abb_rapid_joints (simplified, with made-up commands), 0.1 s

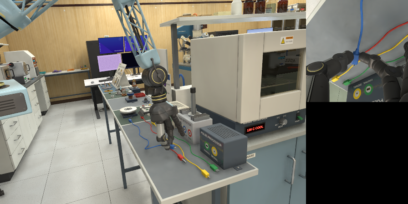R joints 16 48 -7 116 -5 10 -43, 601 -254 918, 5 -14 -99, 89 46 -2, 9, tips 0 -19 175, 30 101 174, 0 13 177, -30 101 174. Torso joints 681. Camera 99 -828 1308, 59 76 -27, 78 -62 -8
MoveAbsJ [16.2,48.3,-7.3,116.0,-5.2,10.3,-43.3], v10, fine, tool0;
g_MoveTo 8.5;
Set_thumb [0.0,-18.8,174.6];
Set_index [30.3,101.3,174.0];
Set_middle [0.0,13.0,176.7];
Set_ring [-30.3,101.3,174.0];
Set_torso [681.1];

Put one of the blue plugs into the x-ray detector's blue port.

MoveAbsJ [16.3,48.5,-5.0,115.1,-9.0,10.3,-47.7], v150, fine, tool0;
g_MoveTo 0.0;
Set_thumb [0.0,10.1,159.6];
Set_index [30.3,100.5,174.0];
Set_middle [0.0,-29.0,149.7];
Set_ring [-30.3,100.5,174.0];
